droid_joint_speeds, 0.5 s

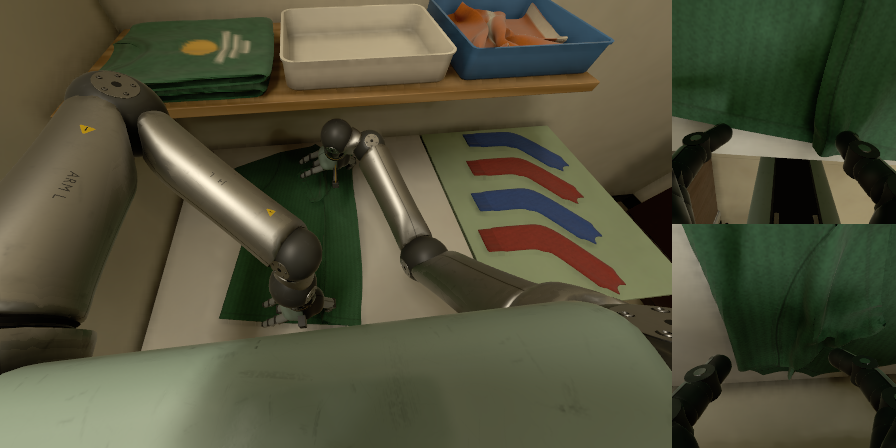R joints 34 -2 -18 83 -49 -89 -23, 681 -60 846, 46 0 -89, 0 100 0, 77, tips 0 -52 145, 23 102 129, 0 43 147, -23 102 129. L joints 94 4 -119 137 -67 -18 -52, 246 51 803, 1 1 -100, 0 -100 -1, 82, tips 0 51 145, 23 -101 131, 0 -49 146, -23 -101 131. Torso joints 702. Base. Head -6 59. Camera 122 -7 1413, 51 -6 -86, -11 -99 0

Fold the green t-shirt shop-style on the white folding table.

[0.28, 0.15, -0.10, -0.46, 0.13, 0.35, -0.10, 0.55, 0.000, 0.018, -0.002, 0.000, -0.005, 0.006, 0.000, -0.030, -0.006, 0.000, -0.003, 0.004, 0.00, 0.00, 0.00, 0.00, 0.00, 0.00, 0.00, 0.35, 0.000, 0.000, 0.000, 0.000, 0.000, 0.000, 0.000, 0.000, 0.000, 0.000, 0.000, 0.000, 0.000, 0.000, 0.000, 0.000, 0.00, 0.00]
